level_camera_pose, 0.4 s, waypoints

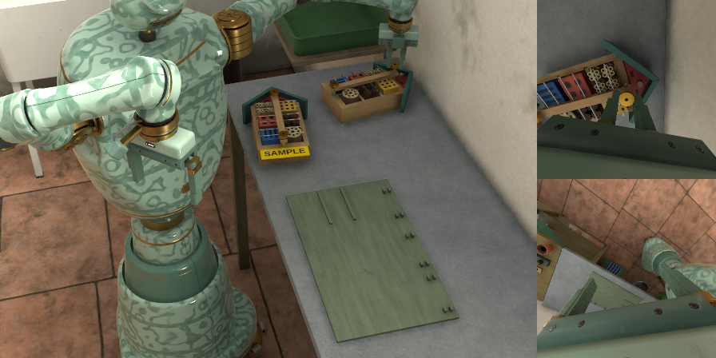R -189 806 886, 0 100 1, -87 -1 49, 110. L 355 1146 1781, 0 100 0, 99 0 -13, 25. Base. Camera 1262, -1 67 74, 100 2 0
R453702471500600501413499549110 L589786695500600500599500487025 B500500500

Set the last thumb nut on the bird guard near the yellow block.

L589788695500600500599500487017
